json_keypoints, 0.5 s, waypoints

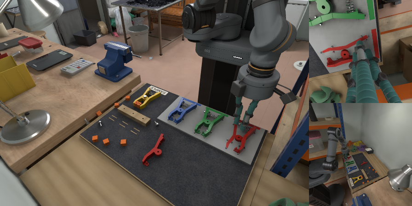R 396 219 52, 0 0 -100, -88 -47 0, 18. Base. Camera 902 260 529, -59 -48 -65, -59 81 -7
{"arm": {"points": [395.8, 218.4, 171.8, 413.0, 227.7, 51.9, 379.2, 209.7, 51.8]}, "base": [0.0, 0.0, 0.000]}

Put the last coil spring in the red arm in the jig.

{"arm": {"points": [396.4, 218.3, 161.8, 408.8, 225.6, 41.8, 383.4, 211.8, 41.8]}, "base": [0.0, -0.1, 0.000]}
